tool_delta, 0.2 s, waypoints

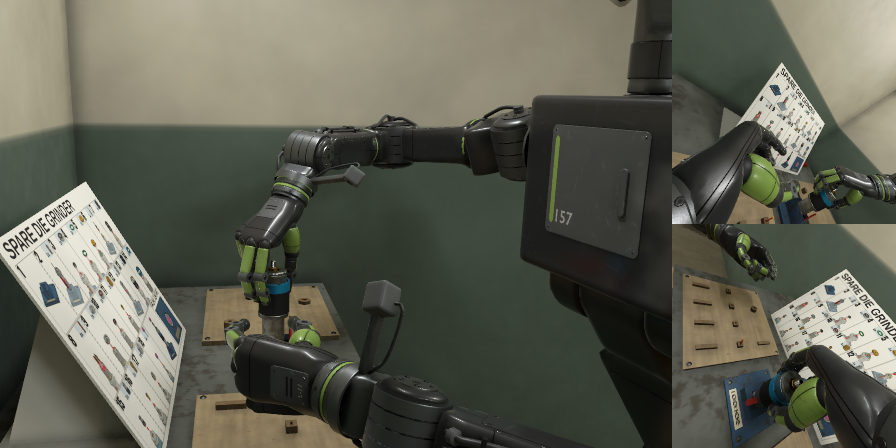R -87 292 905, 1 100 1, -59 1 -81, 39, tips 15 19 124, 24 73 125, 7 73 125, -10 41 58, -21 41 52. L -69 253 656, -15 0 99, 99 0 15, 25, tips 15 -19 124, 15 -74 125, 7 -43 74, -10 -40 66, -21 -39 59. Base. Camera 415, 0 20 98, 100 -2 0

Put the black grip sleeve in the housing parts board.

R500500491500500500486t501515498i499492499m500493498r500501498l500501498 L500500500500500500499t500501500i500499500m500500500r500500500l500500500 B500500500
